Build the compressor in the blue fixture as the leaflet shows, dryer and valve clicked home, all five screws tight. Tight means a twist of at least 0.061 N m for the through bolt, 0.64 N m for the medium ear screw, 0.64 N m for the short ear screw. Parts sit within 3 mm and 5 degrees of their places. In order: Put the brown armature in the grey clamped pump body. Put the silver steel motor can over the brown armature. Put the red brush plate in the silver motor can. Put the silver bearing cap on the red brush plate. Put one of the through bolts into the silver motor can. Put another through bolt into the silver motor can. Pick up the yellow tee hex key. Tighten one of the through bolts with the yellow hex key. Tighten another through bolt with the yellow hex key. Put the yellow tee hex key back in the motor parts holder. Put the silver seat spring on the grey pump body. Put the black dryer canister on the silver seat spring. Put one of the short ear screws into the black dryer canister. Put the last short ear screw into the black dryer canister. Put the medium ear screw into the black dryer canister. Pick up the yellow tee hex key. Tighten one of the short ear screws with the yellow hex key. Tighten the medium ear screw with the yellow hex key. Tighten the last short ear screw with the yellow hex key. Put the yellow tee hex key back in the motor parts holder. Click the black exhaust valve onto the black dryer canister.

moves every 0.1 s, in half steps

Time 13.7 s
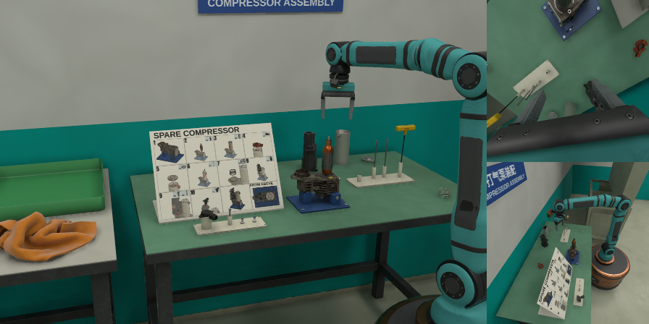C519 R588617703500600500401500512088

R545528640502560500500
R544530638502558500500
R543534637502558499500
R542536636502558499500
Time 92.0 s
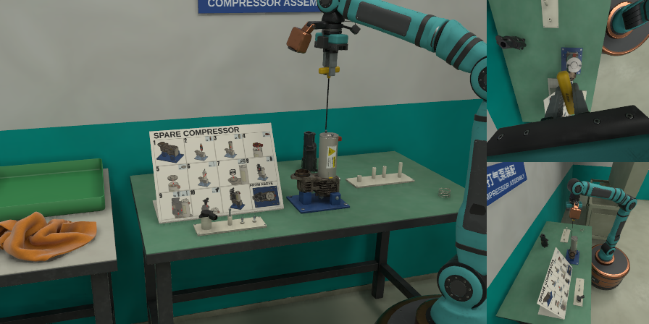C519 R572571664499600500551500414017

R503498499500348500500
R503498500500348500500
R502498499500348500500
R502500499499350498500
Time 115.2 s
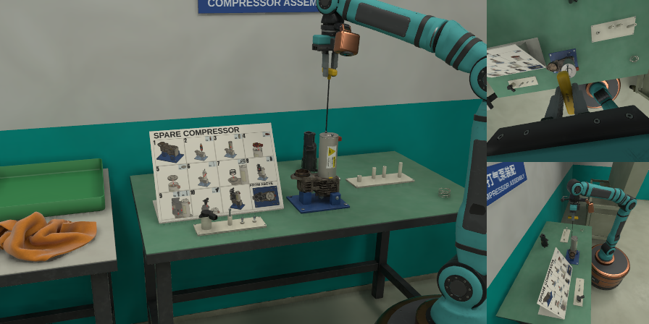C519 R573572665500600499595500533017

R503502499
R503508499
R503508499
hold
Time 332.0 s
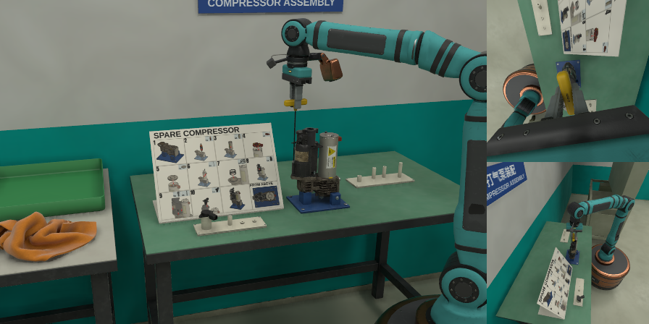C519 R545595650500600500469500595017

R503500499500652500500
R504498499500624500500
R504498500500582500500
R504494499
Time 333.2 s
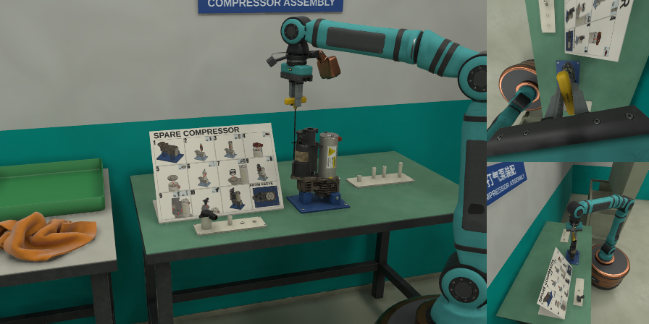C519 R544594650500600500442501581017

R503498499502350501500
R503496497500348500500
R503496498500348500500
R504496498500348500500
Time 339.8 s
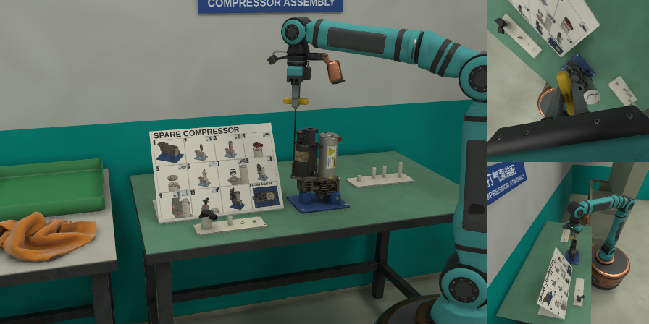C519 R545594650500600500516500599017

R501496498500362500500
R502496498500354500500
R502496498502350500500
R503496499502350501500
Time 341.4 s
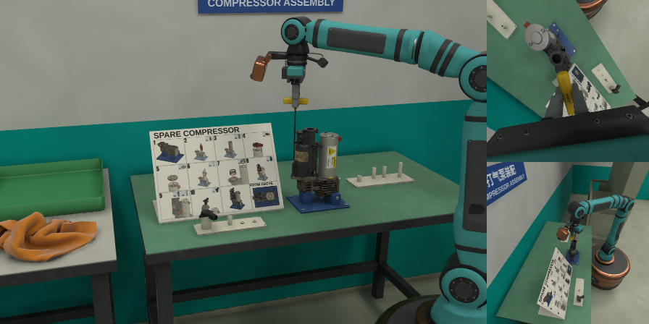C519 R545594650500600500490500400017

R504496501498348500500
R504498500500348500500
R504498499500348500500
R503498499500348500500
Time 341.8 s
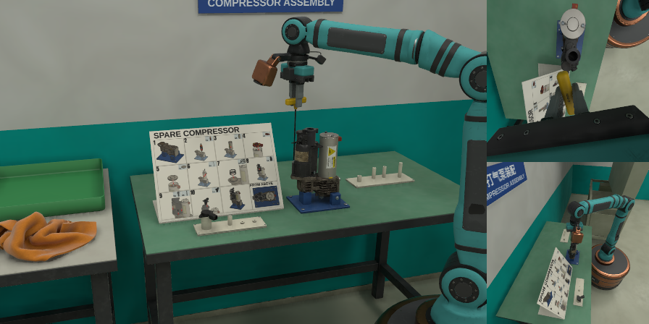C519 R545594650500600500565500424017

R503496500500348500500
R503496500499350499500
R503498501499350498500
R502500499499362498500
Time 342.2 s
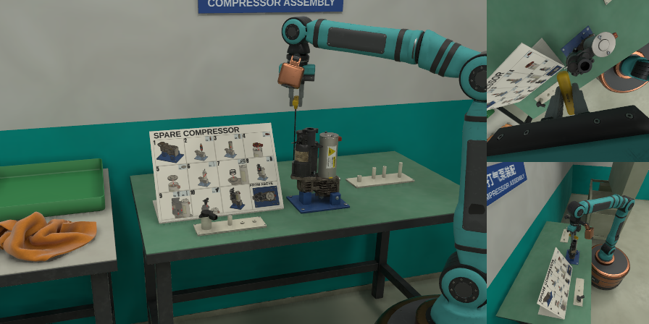C519 R545594650500600500600500495017

R502500500500402500500
hold
R502496498500478500500
hold
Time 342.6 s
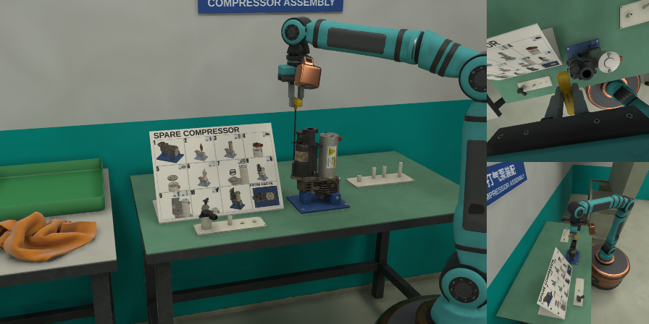C519 R545594650500600500596500527017

hold
hold
R504504499
R504510499
hold
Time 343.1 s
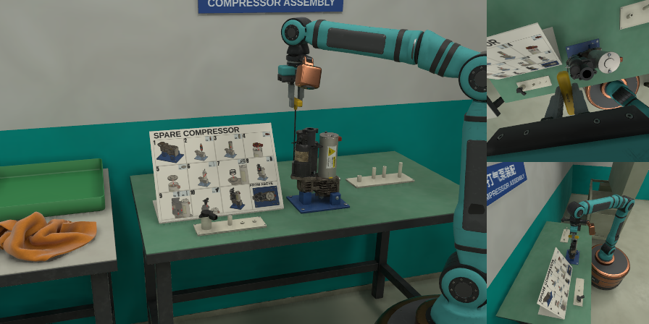C519 R545595650500600500596500528017

hold
R502500499
hold
hold
R502500499500544500500
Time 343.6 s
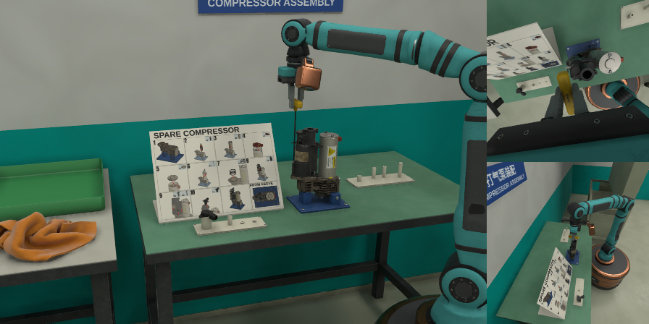C519 R545595650500600500596500528017

R504500499500590500500
R504500499500630500500
R504500498500646500500
R504500498500650500500
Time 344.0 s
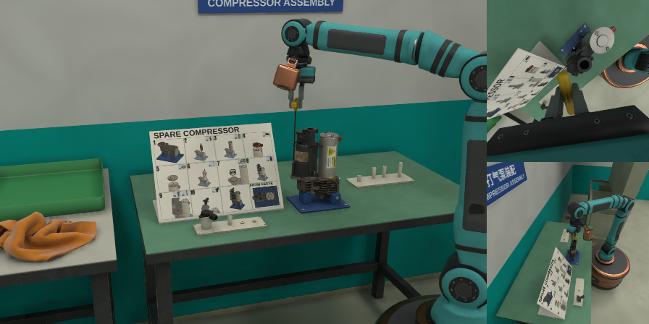C519 R545595650500600500597500475017

R504500499500652500500
R504500498500652500500
R503500498500652500500
R501500498501652498500
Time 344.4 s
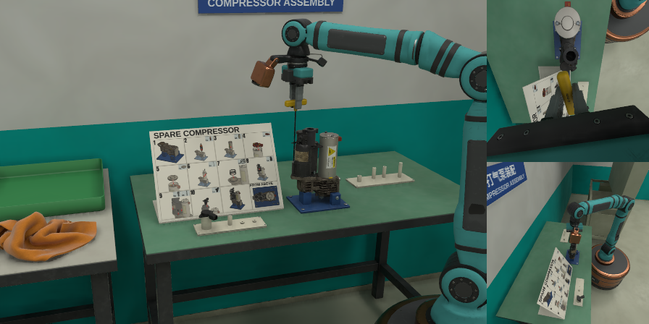C519 R545595650500600500549500413017

R501500498501652498500
R503500499501654498500
R502500498500654500500
R504500500500654500500
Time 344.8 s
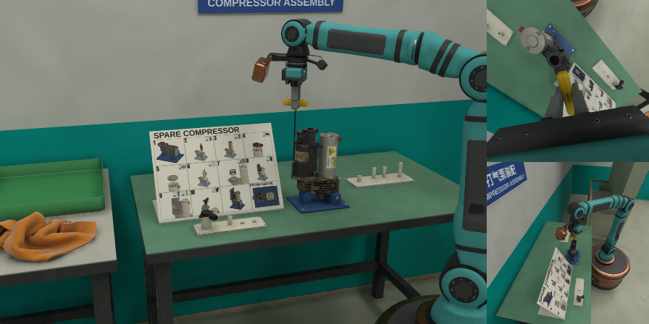C519 R545595650500600500461500408017

R504500499500652500500
R502500499501652497500
R502500499500652497500
R501500498500654497500
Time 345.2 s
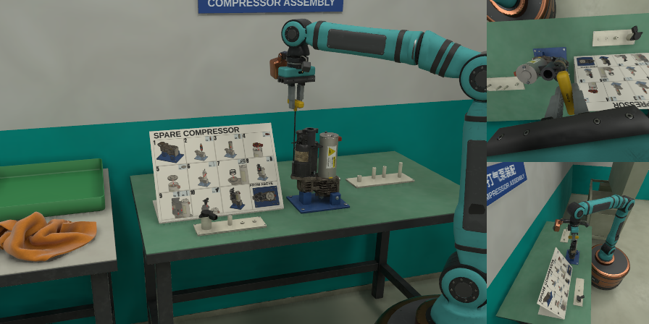C519 R544595650500600500407500464017

R503500499501654498500
R504500499501654498500
R504500500500652498500
R504500499500652498500
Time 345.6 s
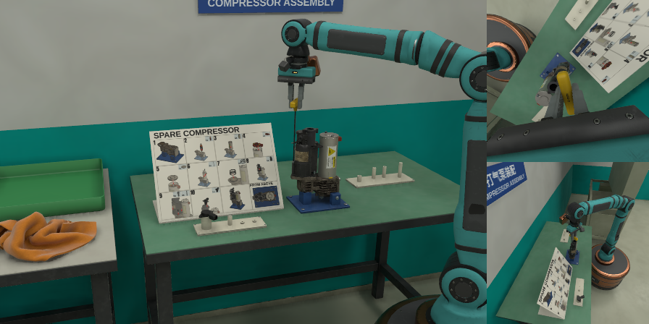C519 R544595650500600500410500543017

R503500501499652498500
R503500501499652498500
R503500500499652499500
R503500500500654500500
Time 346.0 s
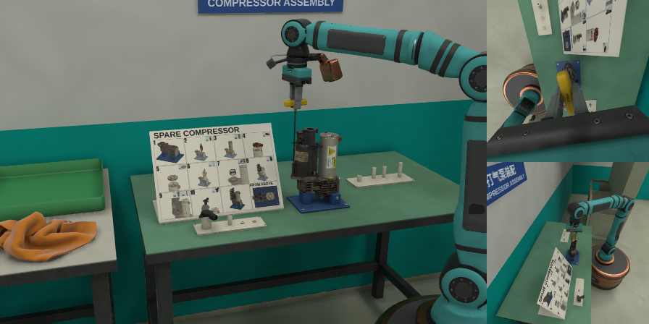C519 R544595650500600500469500595017

R504500500500654500500
R504498499500626500500
R504498500500582500500
R504494499
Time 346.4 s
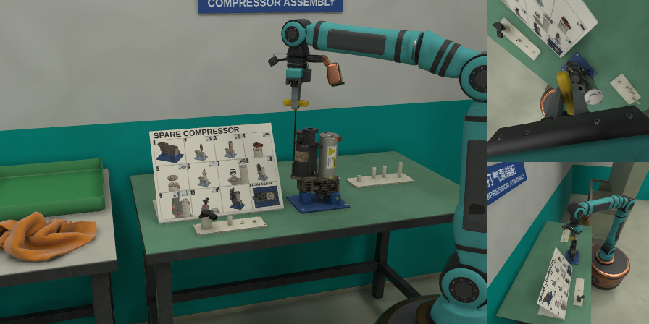C519 R545595650500600500528500596017

R504488499
R504486499500476500500
R502486499500430500500
R502490499500386500500
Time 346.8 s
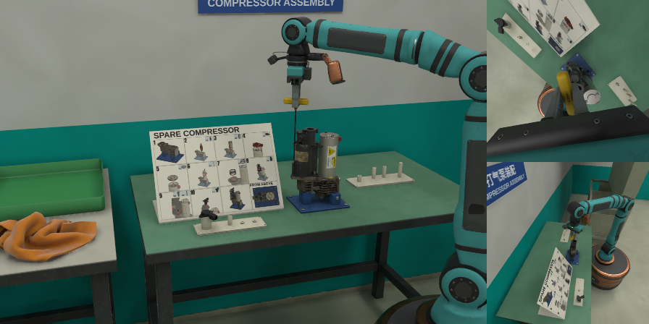C519 R545594650500600500523500597017

R502496500500362500500
R502496498500354500500
R502496498502350500500
R501496498502350501500
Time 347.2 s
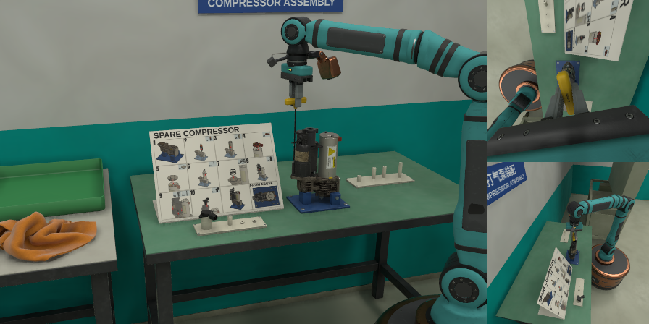C519 R544594650500600500442500582017

R502498497502348501500
R503498497500348500500
R503498498500348500500
R504496498500348500500
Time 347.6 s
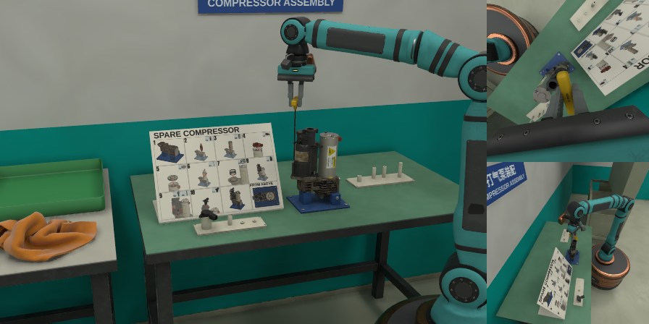C519 R544594650501600500401501514017

R504496499500350502500
R504496498500350502500
R504498499500350502500
R504498500500348500500
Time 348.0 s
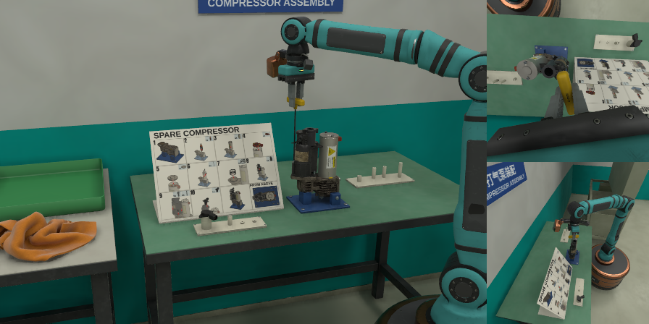C519 R544594650500600500421500439017

R503498499500348500500
R504496498500348500500
R504496499498348501500
R504496500498348501500
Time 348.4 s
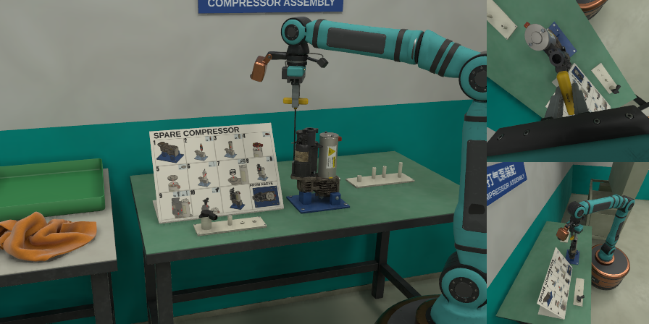C519 R545594650500600500490500400017

R504498499498348500500
R504498500500348500500
R504498499500348500500
R504496500500348500500
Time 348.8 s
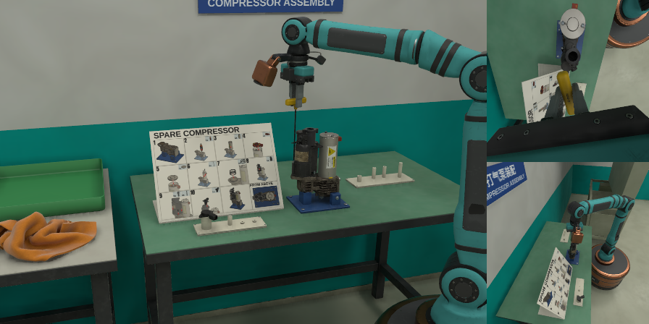C519 R545594650500600500565500424017

R503496500500350500500
R503496500499350499500
R502498499499350498500
R502500499499362498500
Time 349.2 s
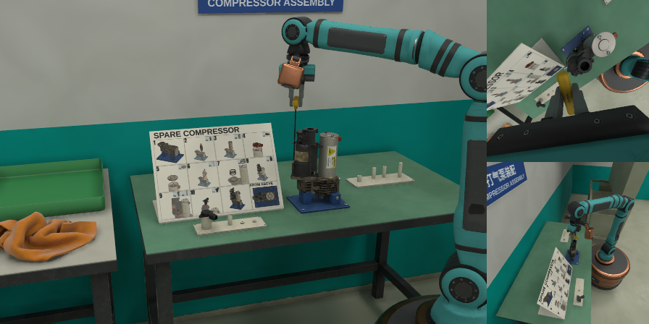C519 R545594650500600500599500485017

R502500500500402500500
R502498500500444500500
hold
hold
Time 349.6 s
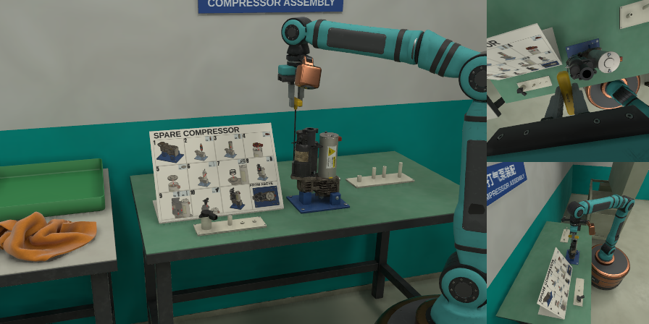C519 R545594650500600500596500528017

hold
hold
R504504499
R504508499
R502510499
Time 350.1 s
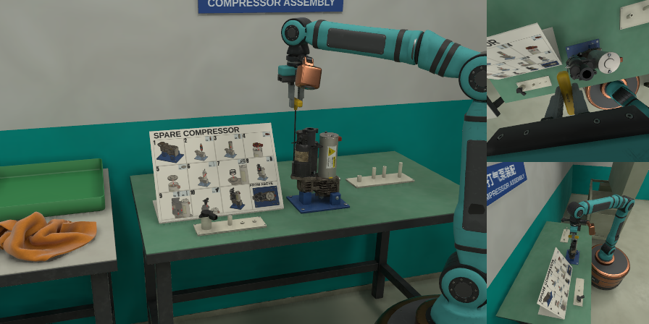C519 R545595650500600500596500528017

hold
R502500499
hold
hold
R504500499500544500500
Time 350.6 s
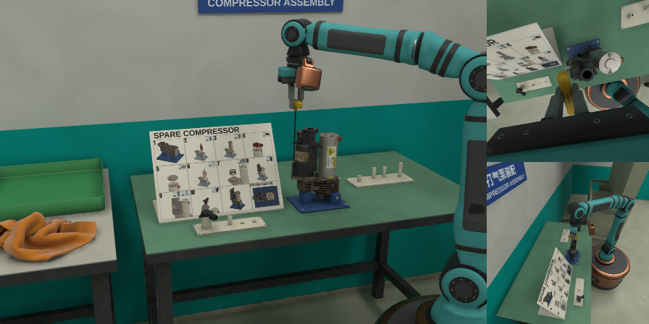C519 R545595650500600500596500528017

R504500499500590500500
R504500499500630500500
R504500498500646500500
R504500498500650500500
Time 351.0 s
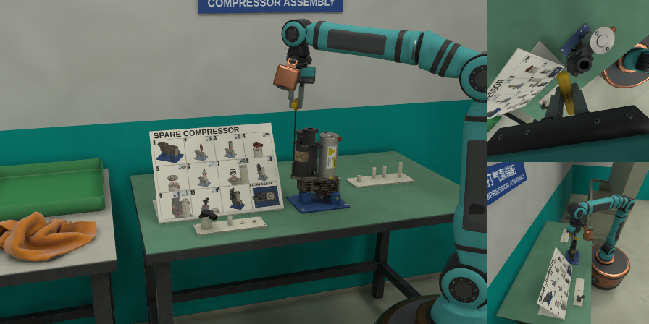C519 R545595650500600500594500465017

R503500497500652500500
R504500498500652500500
R503500498500652500500
R501500498500652500500
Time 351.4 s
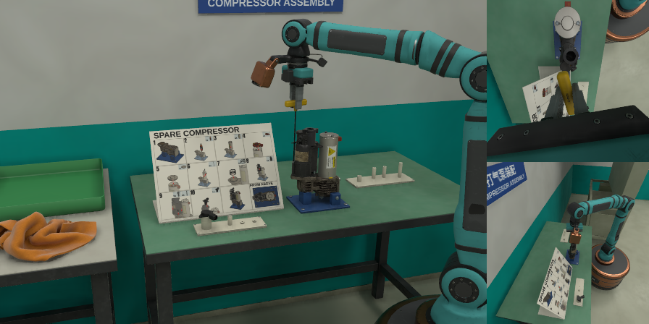C519 R545596650500600500540500408017

R501500498501654498500
R503500499501654498500
R502500498500654498500
R504500500500652500500
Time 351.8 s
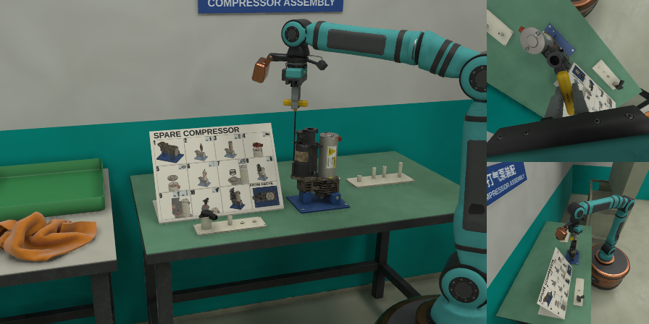C519 R545596650500600500461499408017

R504500499502652499500
R502500499501652497500
R502500499500652497500
R503500500500654497500
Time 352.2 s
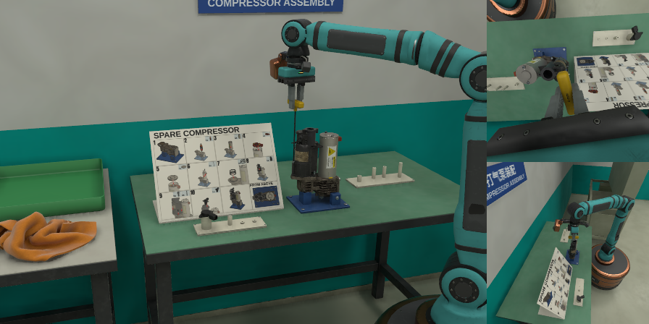C519 R544596650500600500411500455017

R503500499501654498500
R502500499501654498500
R502500500500652498500
R502500500500652498500
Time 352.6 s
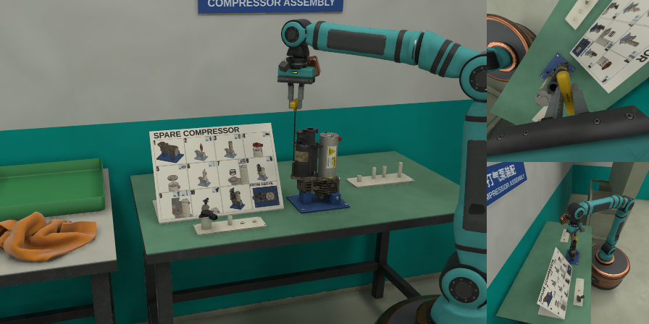C519 R544596650500600500410500543017

R504500501500652500500
R504500500500654500500
R504500499500654500500
R504500501498654499500
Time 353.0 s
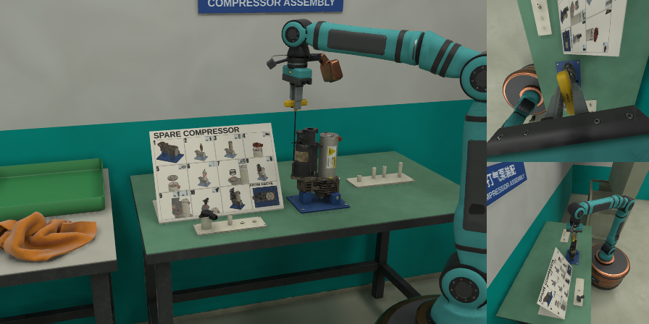C519 R545596650500600500460499592017

R504500502498652499500
R504498501498624500500
R504498500500580500500
R504494499
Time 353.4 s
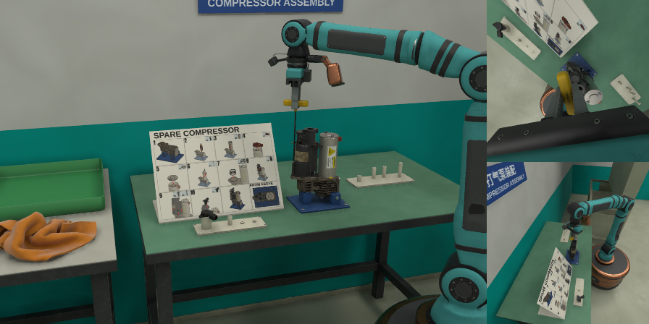C519 R545596650500600500528500596017

R504488499
R502486499500478500500
R502486499500430500500
R501492497500388500500
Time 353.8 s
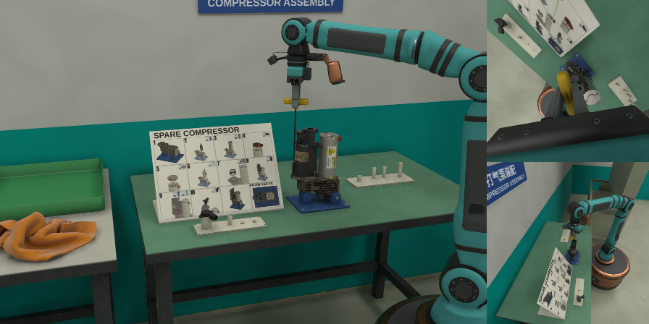C519 R545594650500600500523500597017

R501496498500362500500
R502496498502354500500
R502496498502350500500
R503496499502350501500
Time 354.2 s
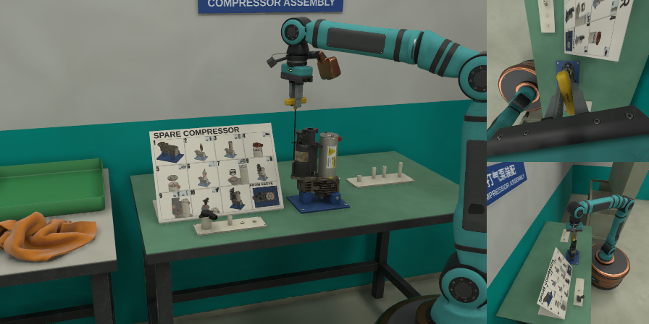C519 R544594650500600500451500587017

R504496498500348500500
R503498497500348500500
R503498498500348500500
R504498498501350502500
